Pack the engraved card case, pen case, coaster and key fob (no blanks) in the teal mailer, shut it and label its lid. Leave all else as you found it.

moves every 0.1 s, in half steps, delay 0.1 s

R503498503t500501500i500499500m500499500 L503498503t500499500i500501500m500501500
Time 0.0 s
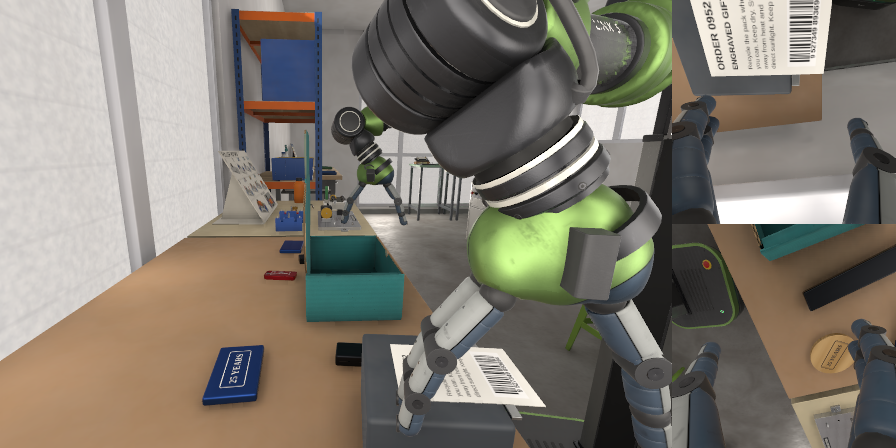C513 R524541451500600500401500517126t500425646i512574647m488574647e588459469 L532542295500600500599500484126t500575645i512426647m488426647e587467342

R506510524505496512500t500505500i500495500m500495500 L505494518498510508500t500495500i500505500m500505500
R508528560513488528500 L509490544497526520500i500505500m500505500
R518540594520480541500t500504500i500496500m500496500 L515482575494542529500t500495500i500505500m500505500
R534532619523472546500t500504500i500496500m500496500 L520474609493552531500t500499500i500501500m500501500
R553520633519464543500t500502500i500501500m500501500 L521470634493554527500t500495501i500504501m500504501
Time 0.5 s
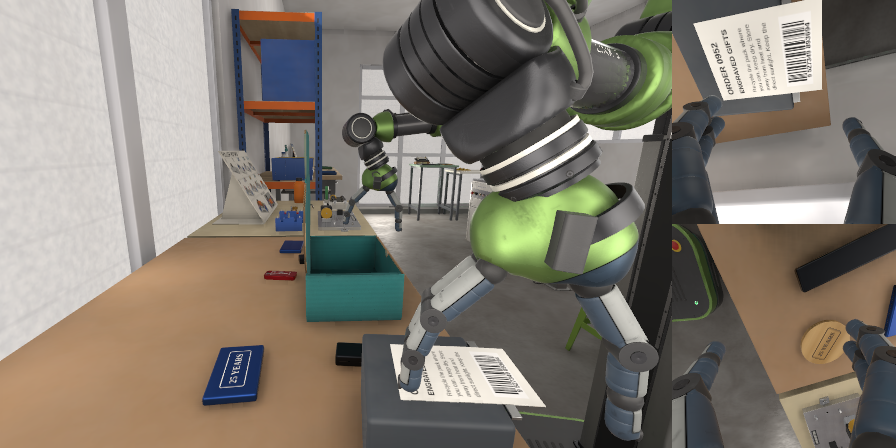C513 R526547464481598508402480506119t500431646i512568647m488568647e603471474 L533540305487599499593512465120t500569646i512432647m488432647e601477353

R568506637512456532500t500504501i500498501m500498501 L517474648493554519500t500499500i500501500m500501500
R579498636505450518500t500502500i500498500m500498500 L512480653493554511500t500495501i500504501m500504501
R584494631503446505500t500503501 L509486654495554503500t500501499i500499499m500499499
R589492628502444494500t500507501i500494501m500494501 L507492655494554498500t500498500i500501500m500501500
R592490625504446487500t500499499i500502499m500502499 L507496655495554495500t500502499i500499499m500499499
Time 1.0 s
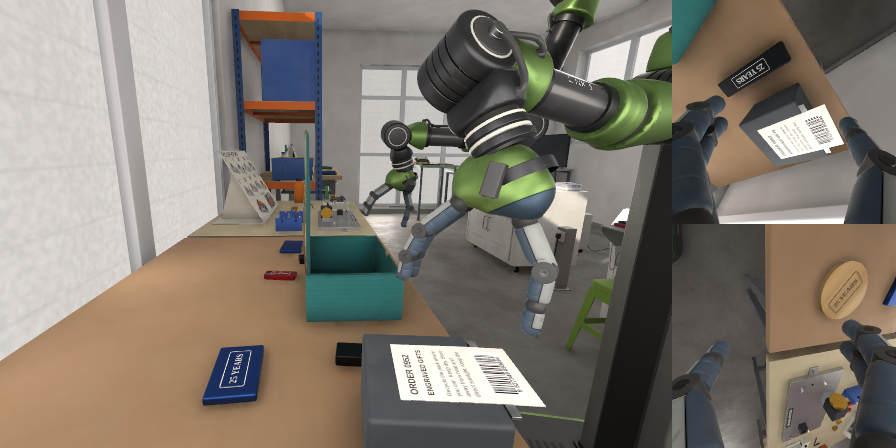C513 R541547492466594501410468471111t500436647i512564647m488564647e631484482 L535535337479598501571516431116t500567646i512434647m488434647e618485368

R597488622505450483500t500502500i500499500m500499500 L509496656494556490500
R600486619508456479500t500497499i500502499m500502499 L509496656495560488500
R603486616508462477500t500504501i500497501m500497501 L511494655493564488500
R604484612508468477500t500498499i500500499m500500499 L511494655493566488500
R607484610507474475500 L511490655492568490500
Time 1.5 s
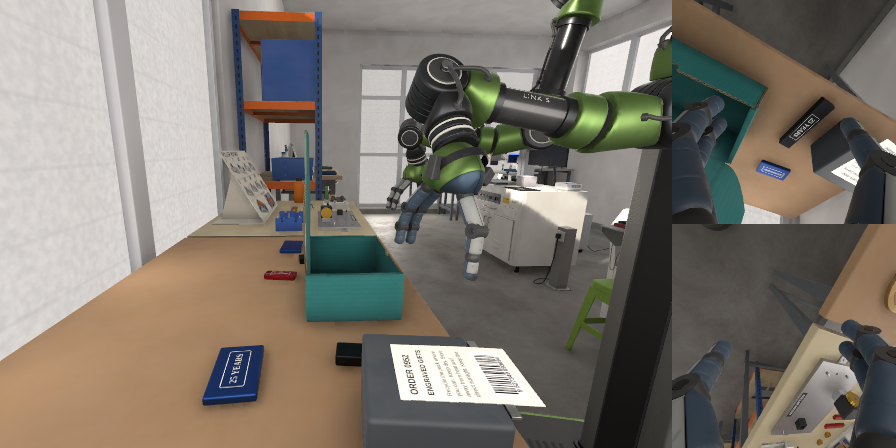C513 R562544516480598496421481442109t500438647i512563647m488563647e643486485 L537535370488599503535507407117t500568645i512434646m488434646e623486374

R607482608507478475500 L511488655494568492500
R607480608507484475500i500501500m500501500 L511488655493568496500
R606480606506490477500 L514488653494564500500
R594482594508494479500 L514490639497556503500
R564488561 L510494592499536504500
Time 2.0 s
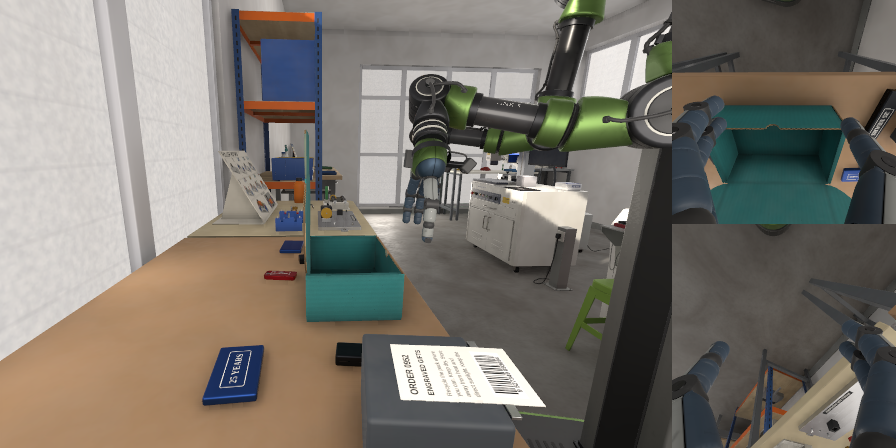C513 R584541539496600498426496433113t500434645i512564647m488564647e648486485 L540532403492600501488500401117t500568645i512434646m488434646e623485380

hold
R511496507
hold
hold
L502498499
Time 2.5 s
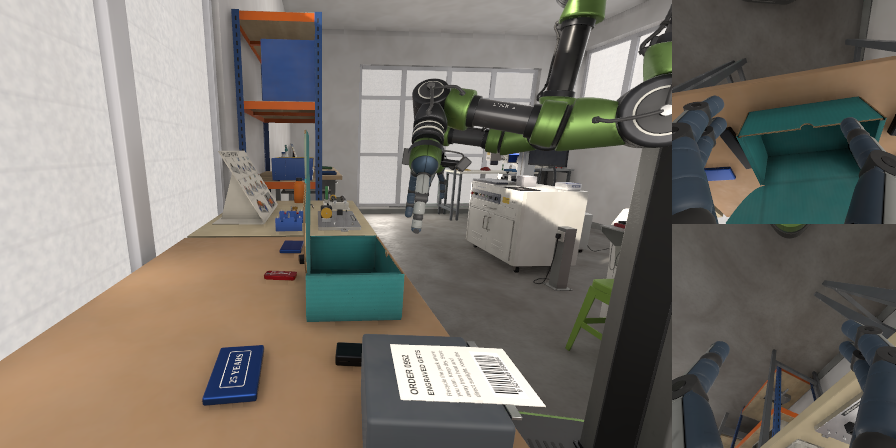C513 R588540543499600500426499432113t500434645i512564647m488564647e649486485 L540532408491600502481500402117t500568645i512434646m488434646e623485381

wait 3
R502498499
hold
hold
B501501501
B507504507
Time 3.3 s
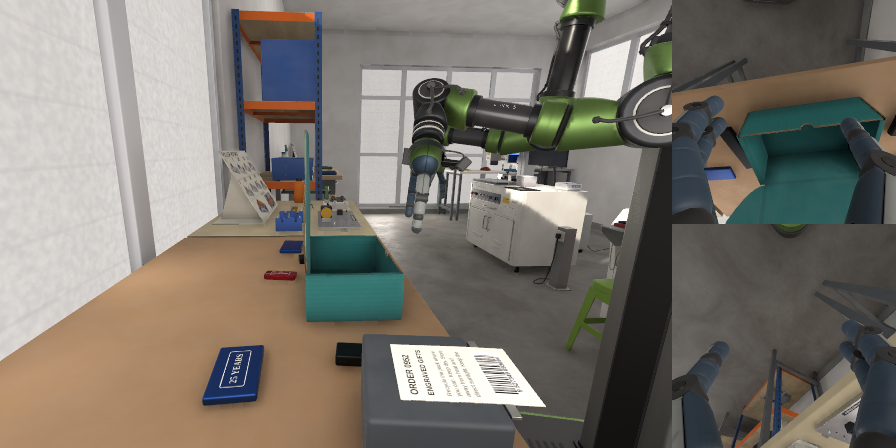C513 R588540543499600500426499432113t500434645i512564647m488564647e649486485 L540532408491600502481500402117t500568645i512434646m488434646e623485381

B517510517
B527516528
B536522537
B544528545
R496500494501500498500 B549532550
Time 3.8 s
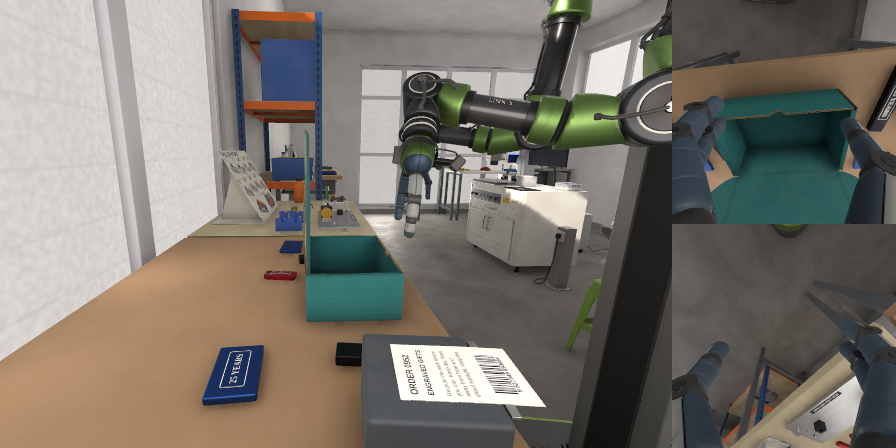C513 R564540529499600499433499426113t500434645i512564647m488564647e625486475 L529532391491600501490500400117t500568645i512434646m488434646e611485369

B552533553
B552533554
B551533553
B547530550
B541526544
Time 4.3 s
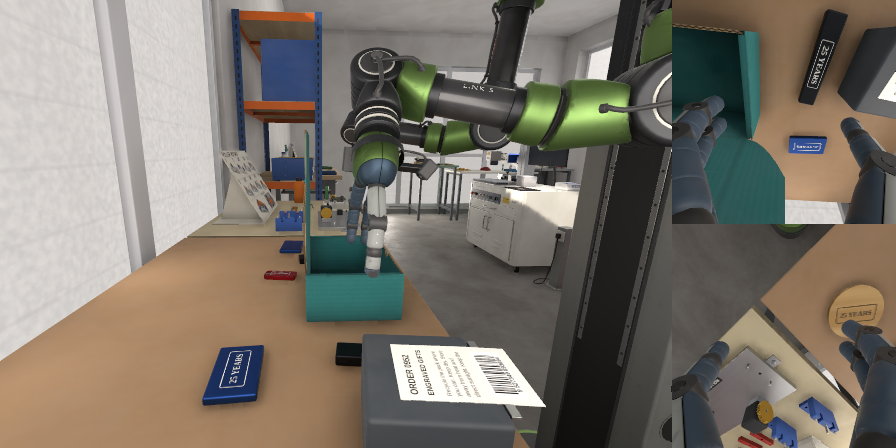C513 R519540496500600500447500415113t500434645i512564647m488564647e593486457 L509532354491600499508500400117t500568645i512434646m488434646e596485349

B534521536
R505498503 B526516526
B516509516
hold
hold
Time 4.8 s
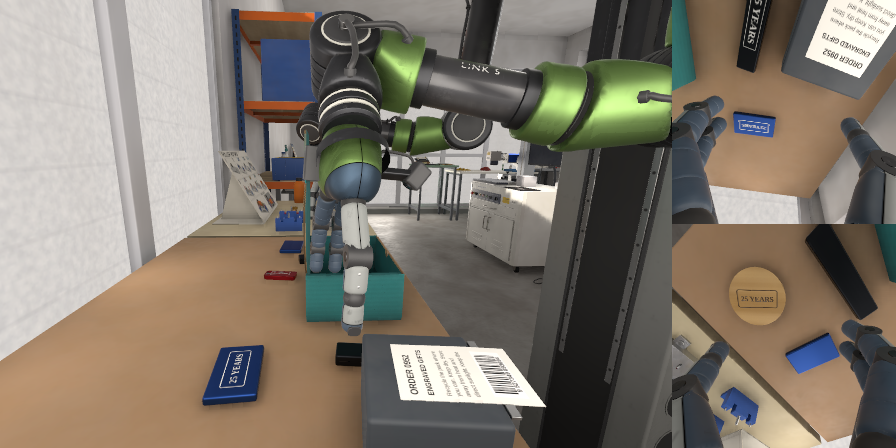C513 R493540469500600500458500409113t500434645i512564647m488564647e572486440 L501533326491600499520501402117t500568645i512434646m488434646e588485333

hold
hold
hold
hold
hold
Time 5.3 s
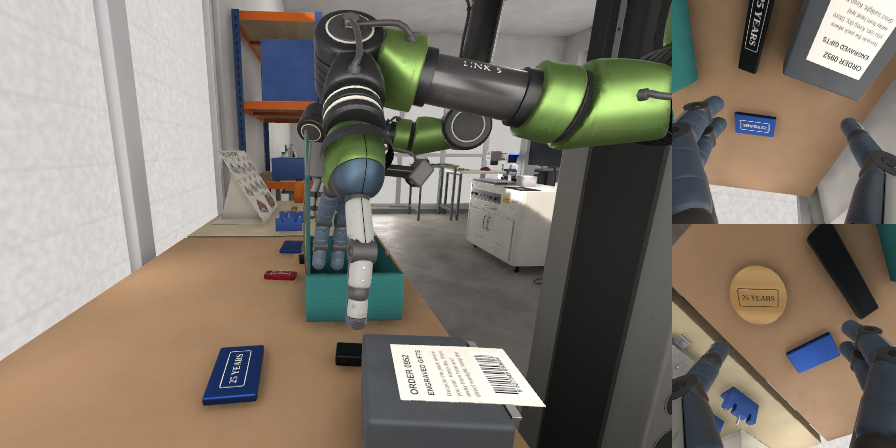C513 R494540470500600499458499409113t500434645i512564647m488564647e572486440 L501532328491600498520500402117t500568645i512434646m488434646e588485334

hold
hold
hold
hold
hold
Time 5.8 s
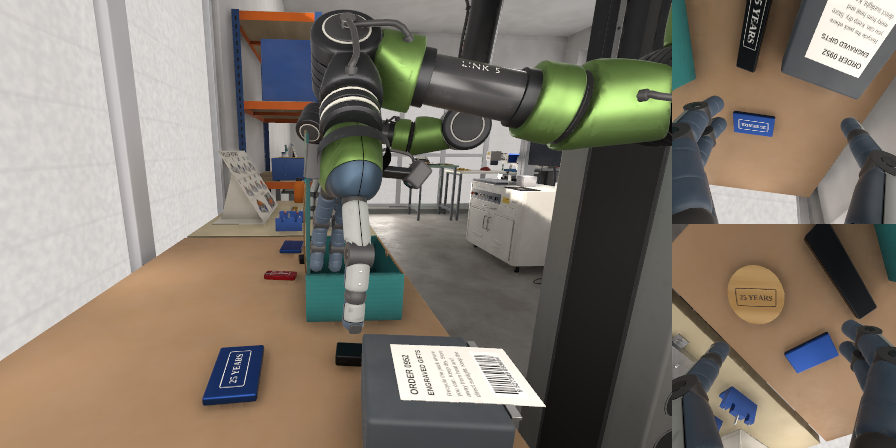C513 R494540470500600500458499409113t500434645i512564647m488564647e572486440 L501532328491600498520500402117t500568645i512434646m488434646e588485334

hold
R513506505500474500500 L461520505500502497500
R527514511499448502500 L420540511499504494500
R534518514499428502500 L389554522499508492500
R530516513500422500500 L381558529503510490500
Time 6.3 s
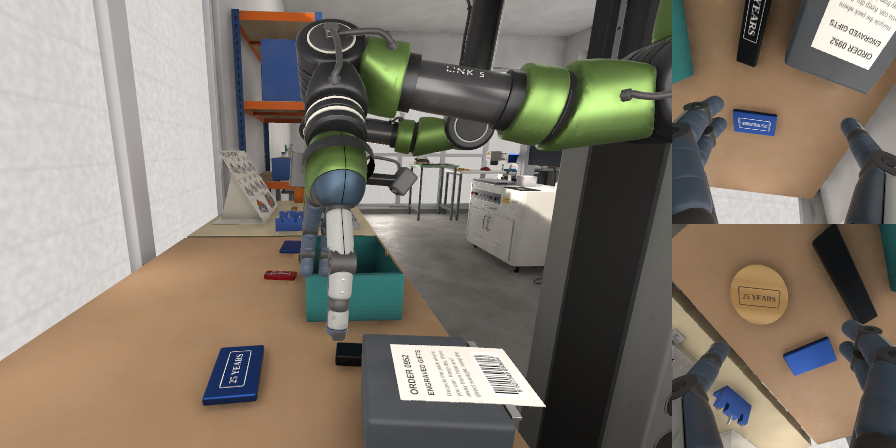C513 R496541471500600499474499403113t500434645i512564647m488564647e578487439 L493536329493600498519499402117t500568645i512434646m488434646e576483335

R524512511500422500500 L382558537503510490500
R521512509502422501500 L392552540503510492500
R522510507502422501500 L427534532
R524510509502422501500 L464516517501504498500
R531514512502424501500
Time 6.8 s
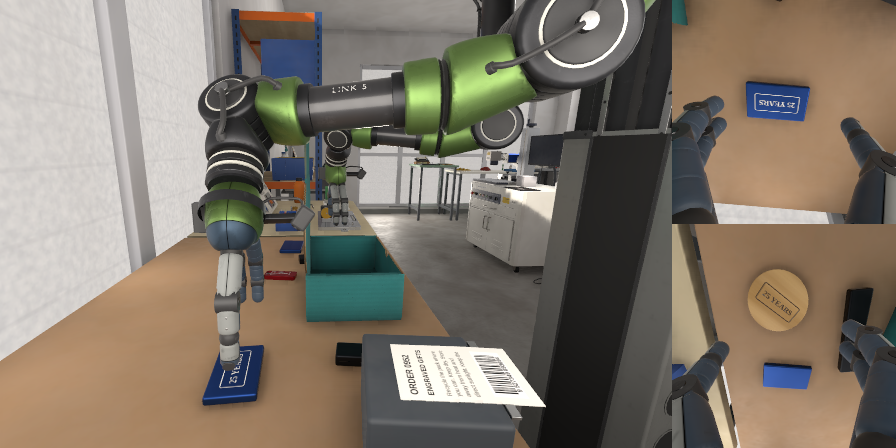C513 R501545473501600499531499405113t500434645i512564647m488564647e591486435 L471547336500600500512500401117t500568645i512434646m488434646e552471340

R536516513500430503500
R530514511500450503500 L503496500502500501500
L501498498
hold
hold
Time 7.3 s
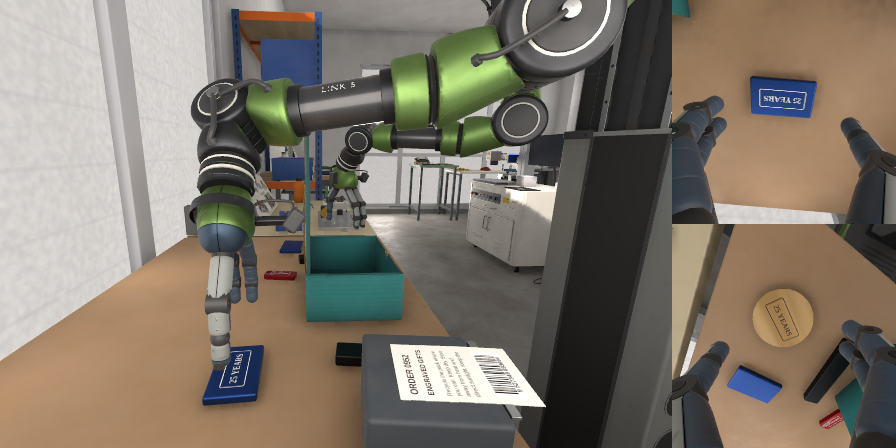C513 R506547476500600499565499424113t500434645i512564647m488564647e598484431 L471548336500600500512500401117t500568645i512434646m488434646e551471340

hold
hold
hold
hold
R504498498 L506496499
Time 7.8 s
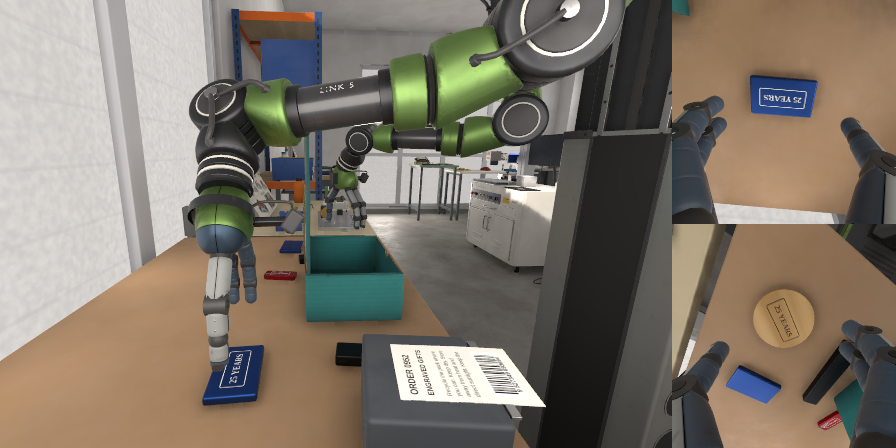C513 R506547476500600499565500424113t500434645i512564647m488564647e598484431 L471548336500600500512500401117t500568645i512434646m488434646e552471340

hold
hold
L504498498
hold
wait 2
R501530498t500502500 L503530500t500498501i500502501m500502501
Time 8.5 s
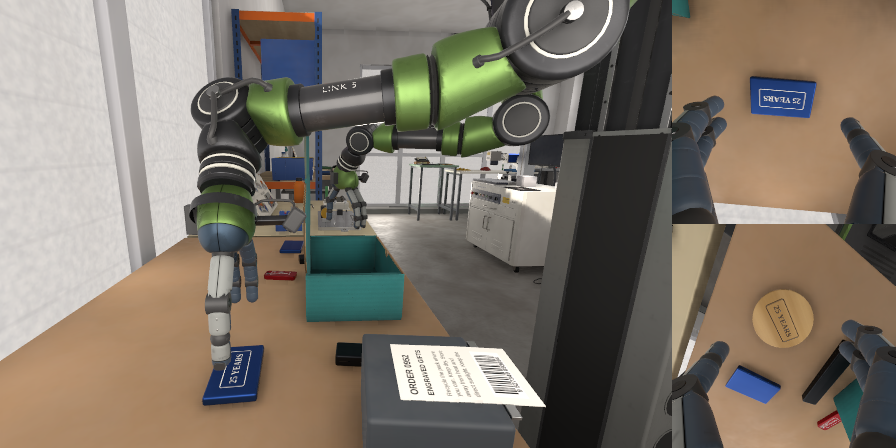C513 R506547475500600499565500424113t500434645i512564647m488564647e598484431 L471547336500600500512500401117t500568645i512434646m488434646e552471340

R501560498t500505501i500497501m500497501 L502560501t500494501i500505501m500505501
R501578498t500503500i500497500m500497500 L502578501500498500500t500498500i500502500m500502500
R501574498t500503500 L500574503t500495501i500504501m500504501
R503560500t500507501i500495501m500495501 L502558501t500500499i500500499m500500499
R503542500t500501500i500500499m500500499 L503540500t500497500i500502500m500502500
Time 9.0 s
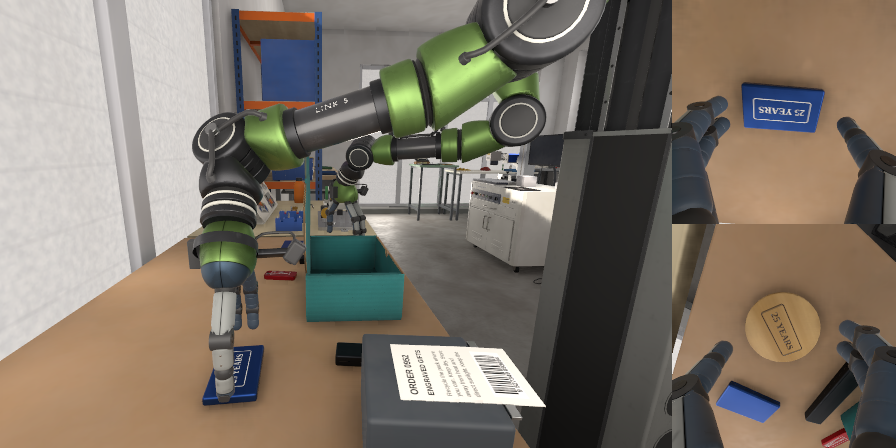C513 R506560475500600499565499424105t500439646i512561647m488561647e596485432 L471560337501600500513500401109t500563646i512437647m488437647e544465341

R503524500t500498500 L503522500t500502499i500498499m500498499
Ri500501499m500501499 Lt500501500i500499500m500499500
hold
Lt500501500
Rt500498499i500501500m500501500
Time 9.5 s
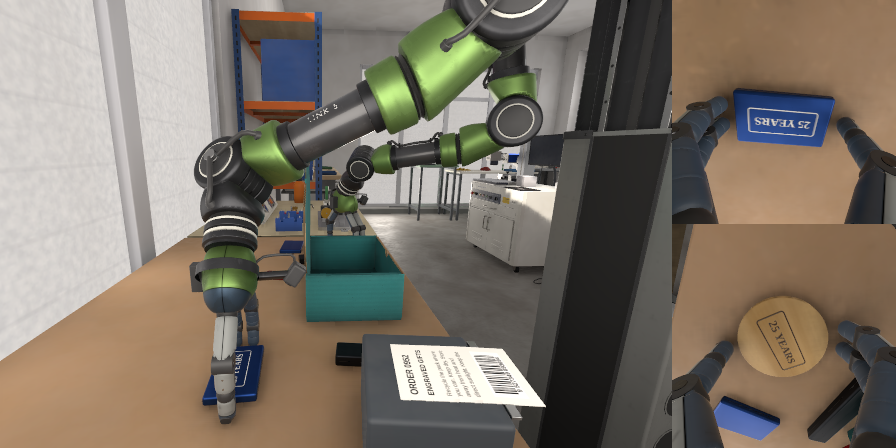C513 R506564475500600499565500424105t500439646i512560646m488560646e595485432 L471564337500600501513501401110t500563646i512437647m488437647e541462342

hold
Rt500504499i500494500m500494500 L504502498t500496500i500505500m500505500
Rt500505500
R503504500t500506500
Rt500507501i500493501m500493501 Lt500495500i500505500m500505500
Rt500507501i500493501m500493501 Lt500495500i500506500m500506500
Rt500507501 Lt500495500
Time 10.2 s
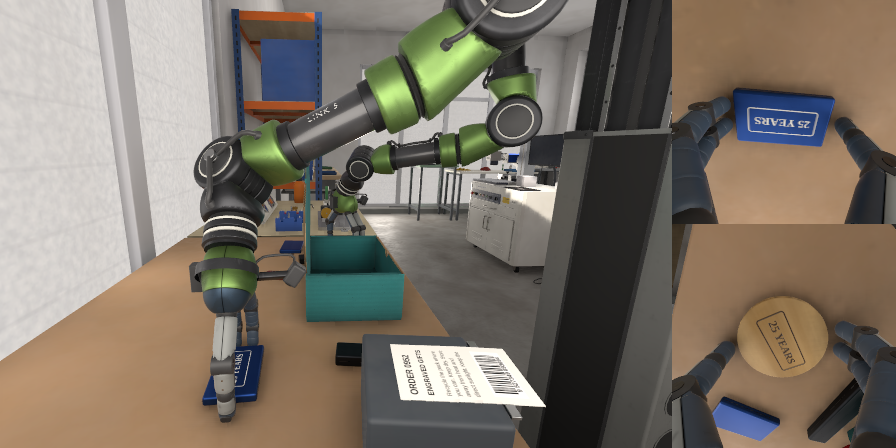C513 R506564475500600499565499424098t500442645i512557646m488557646e595485432 L471564336500600501513501401102t500560645i512441646m488441646e541462342

Lt500494500i500506500m500506500
Rt500506500i500494500m500494500 L504504501t500494500i500506500m500506500
Lt500494501i500507501m500507501
Rt500506500i500494500m500494500 Lt500494501i500507501m500507501
Rt500506501i500494501m500494501 L506500499t500498501i500507501m500507501
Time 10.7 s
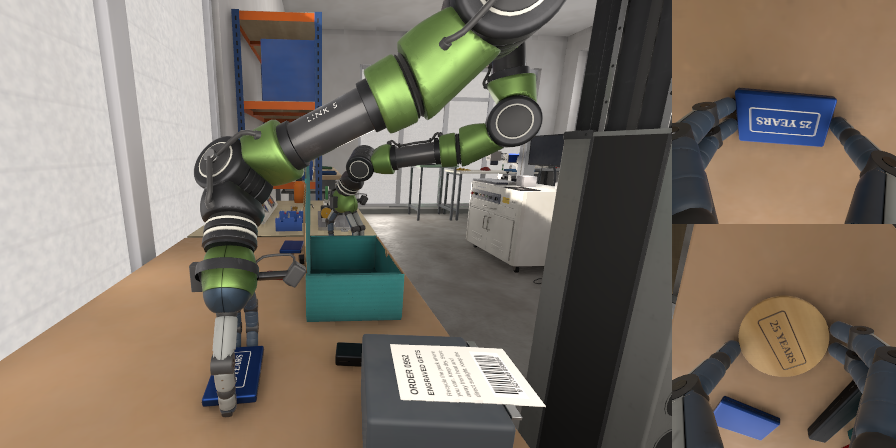C513 R506564475500600499565500424088t500448645i512552646m488552646e595485432 L471564337500600501513501401092t500555645i512446646m488446646e541462342

Rt500506501i500493501m500493501 L506498499t500499500i500502500m500502500
R503502500 L506494499t500494501i500504501m500504501
R504498498t500501500i500499500 L504488498t500489501i500507501m500507501
R503494500t500503500i500497500m500497500 L503482500t500486501i500509501m500510501
R503490500t500508500i500494500m500495500 L503474500t500487500i500510500
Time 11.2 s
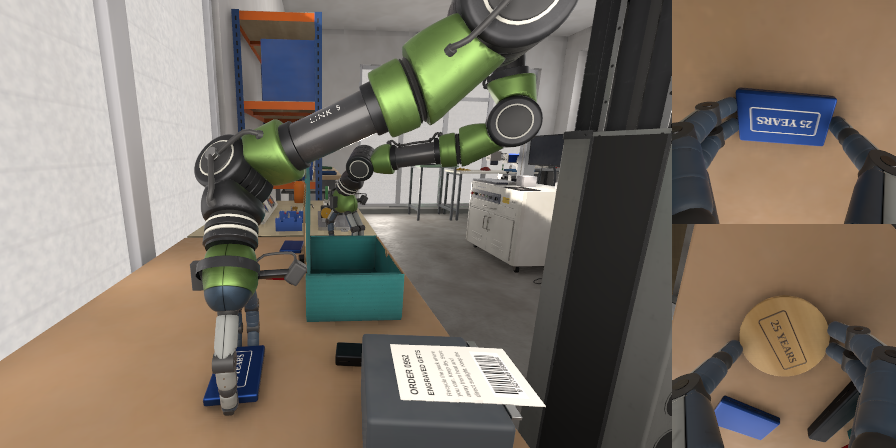C513 R506563475500600499565499424084t500449645i512550646m488550647e595485432 L471562337500600500513500401090t500554646i512447647m488447647e544465341

R503482500t500513499i500491500m500492500 L503462500
R504474498m500491500 L503444500
R503462500t500513500i500489500m500490500 L504446498
R501446498 L504464498
R501446498 L504484498
